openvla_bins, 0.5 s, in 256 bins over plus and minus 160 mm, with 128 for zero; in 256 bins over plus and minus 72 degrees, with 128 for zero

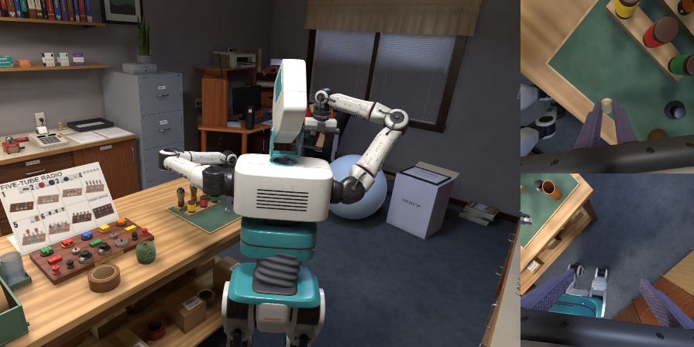R 243 -72 1496, -5 93 37, 100 7 -3, 128. L -159 164 1731, -5 92 38, -20 -38 90, 21. Base. Camera 884, 5 -93 -37

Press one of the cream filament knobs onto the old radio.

128 128 128 128 128 128 255 54 129 78 128 127 128 0 128 128 128
